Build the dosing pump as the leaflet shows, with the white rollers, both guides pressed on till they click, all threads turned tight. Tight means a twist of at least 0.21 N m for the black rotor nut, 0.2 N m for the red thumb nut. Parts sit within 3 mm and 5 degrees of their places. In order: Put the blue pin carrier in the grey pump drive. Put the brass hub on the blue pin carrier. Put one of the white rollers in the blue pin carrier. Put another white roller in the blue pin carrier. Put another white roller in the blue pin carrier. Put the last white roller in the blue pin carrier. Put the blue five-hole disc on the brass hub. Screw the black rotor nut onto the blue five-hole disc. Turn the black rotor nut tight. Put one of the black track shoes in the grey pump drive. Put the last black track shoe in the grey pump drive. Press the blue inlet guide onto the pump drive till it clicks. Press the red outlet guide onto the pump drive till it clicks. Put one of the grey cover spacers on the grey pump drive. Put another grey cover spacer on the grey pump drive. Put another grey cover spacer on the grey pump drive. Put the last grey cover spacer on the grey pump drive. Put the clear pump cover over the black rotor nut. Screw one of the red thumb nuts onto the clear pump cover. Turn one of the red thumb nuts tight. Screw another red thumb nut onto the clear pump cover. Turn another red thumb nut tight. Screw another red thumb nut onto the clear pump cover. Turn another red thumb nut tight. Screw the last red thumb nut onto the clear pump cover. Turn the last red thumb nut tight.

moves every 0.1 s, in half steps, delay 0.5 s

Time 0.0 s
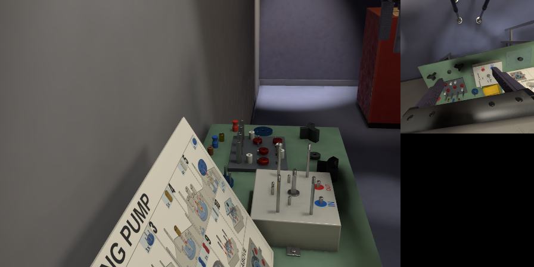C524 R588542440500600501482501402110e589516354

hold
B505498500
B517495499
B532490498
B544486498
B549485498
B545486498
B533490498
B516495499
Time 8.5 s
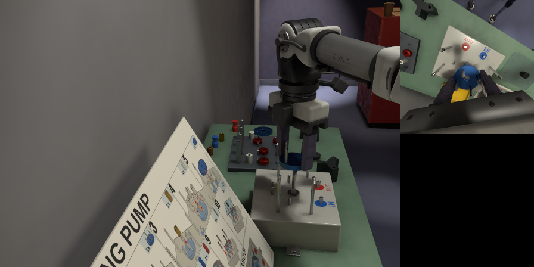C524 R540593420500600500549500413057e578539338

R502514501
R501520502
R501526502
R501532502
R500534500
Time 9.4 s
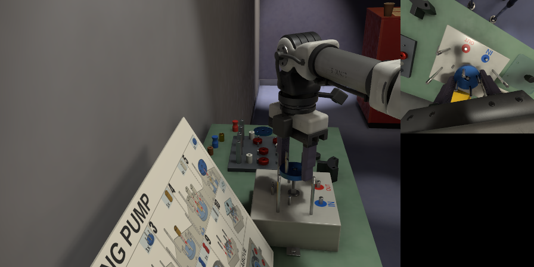C524 R540599420501600500549500413057e577542337

hold
hold
R500502500
R500504500
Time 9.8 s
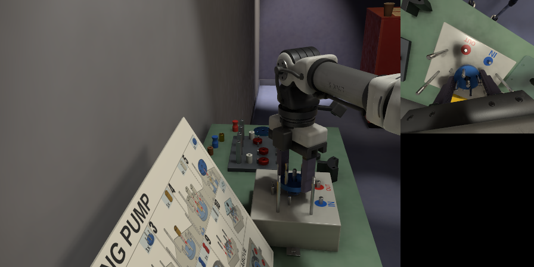C524 R541605420501600500549500413057e577545337

R500506500
R500508500
R500510500
R500510500
R501510502
R501510502
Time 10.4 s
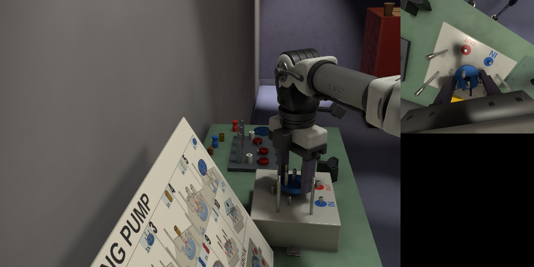C524 R541606420501600500549500413057e577545337

R501508502
hold
hold
R500500500500500500500
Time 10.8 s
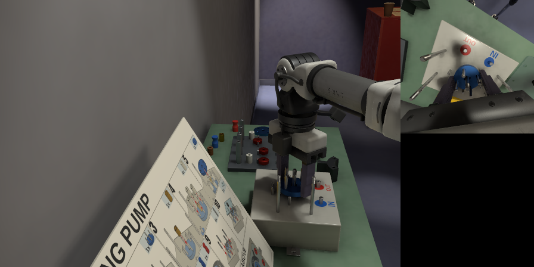C524 R540607420501600500549500413057e576546337

hold
hold
hold
R500500500500500500510
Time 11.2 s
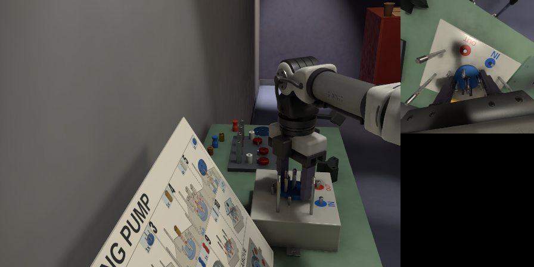C524 R541609420501600500549499413057e576547337

R500500500500500500508
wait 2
R500492500
R501472502
R501452502
R500438500
R497432505
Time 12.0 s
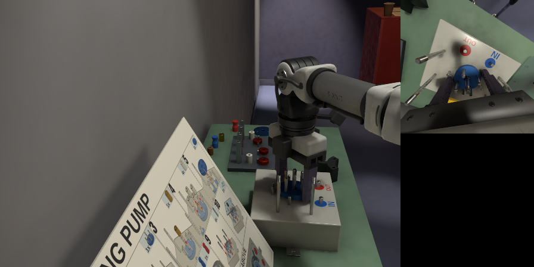C524 R541609420501600500549499413067e576546337

R492428523
R484432546
R474446571
R469466591500500500461
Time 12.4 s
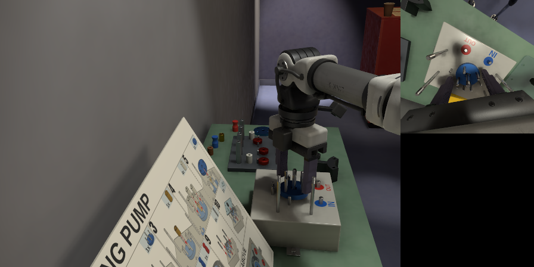C524 R541604421501600500549500413065e577544337

R467486600
R466500605
R464512605
R464520605
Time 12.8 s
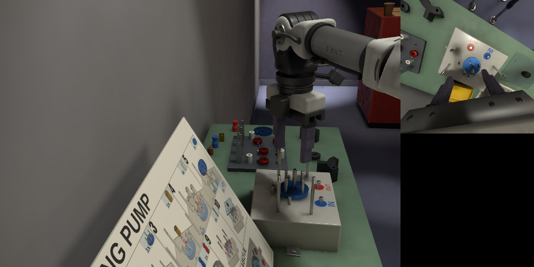C524 R539588426501600500549500413065e574536342

R466526603
R466528603
R465530601
R466532603
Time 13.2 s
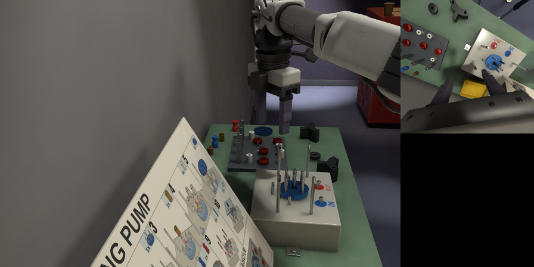C524 R532584446501600500549499413059e560532360

R466532603500500500500
R466530603
R465532601
R465536599
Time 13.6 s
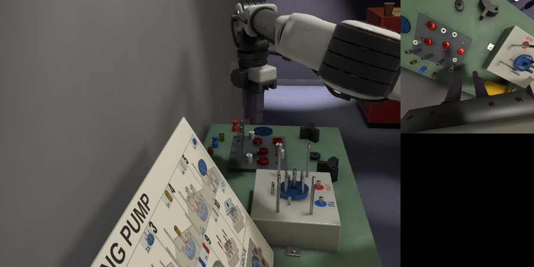C524 R525588469501600500549500413026e550534381

R468544596
R471554585
R478568564
R483570544
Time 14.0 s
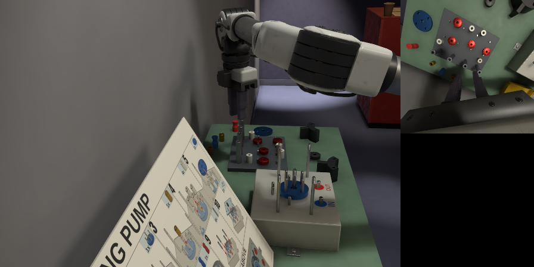C524 R518594491501600500549499413026e545539404

R489558528
R492538517
R495518505
R498506501
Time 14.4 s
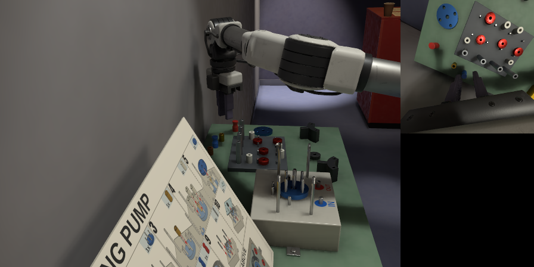C524 R511603511501600500549499413026e546547427

hold
hold
R501516504
R504530507
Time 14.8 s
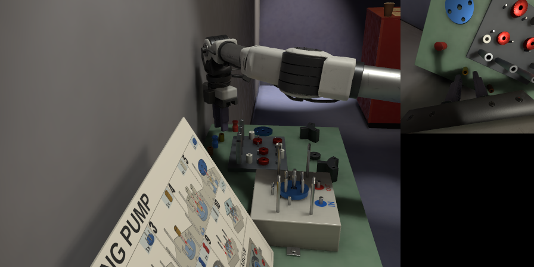C524 R509614518501600500549500413026e547554436

R504534505
R501526502
R500514500
hold
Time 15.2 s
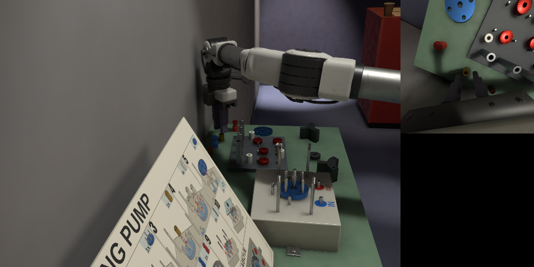C524 R508615518500600500549500413026e547554436

hold
hold
R499500498500500500474
hold
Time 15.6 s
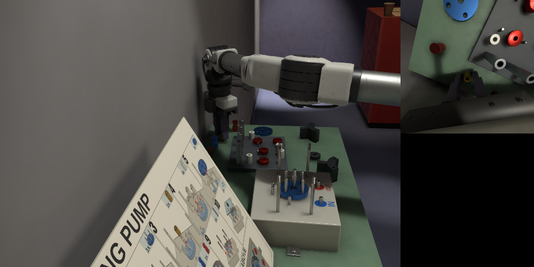C524 R509621519500600500549500413026e547557437

hold
hold
hold
hold
R500488500498498501500
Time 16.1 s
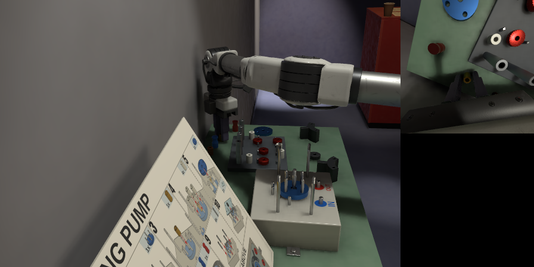C524 R509622519500600500549500413026e547557437

R499466498498494501500
R503440487500490500500
R509422471500484500500
R513412457499480498500
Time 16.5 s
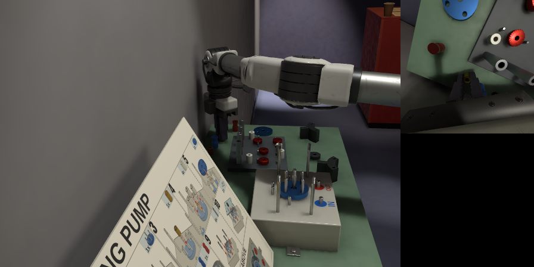C524 R509622519500600500549500413014e547557437

R518412443499478498500
R524426427500478500500
R530446411500478500500
R531462402499478498500
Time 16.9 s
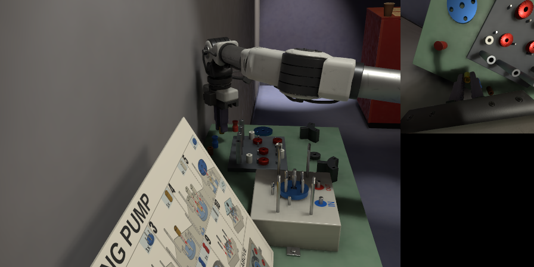C524 R509613517500600500554500416014e547554436

R532468398499478498500
R534470397498478499500
R534470397499478498500
R534472397499476498500e530466396
